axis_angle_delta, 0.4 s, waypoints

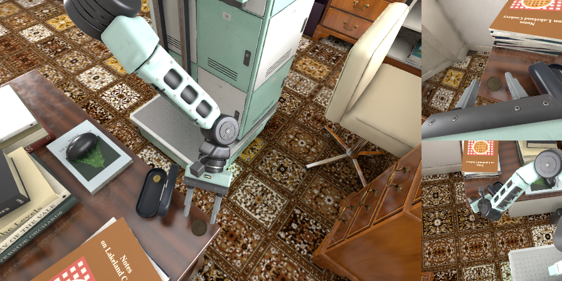R 565 455 65, 67 31 -67, 42 -91 0, 58. Camera 718 592 674, -46 -35 -81, -64 77 3

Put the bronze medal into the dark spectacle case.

position: 0.9 0.6 -4.5; rotation: -0.88 -0.47 0.08 0.1
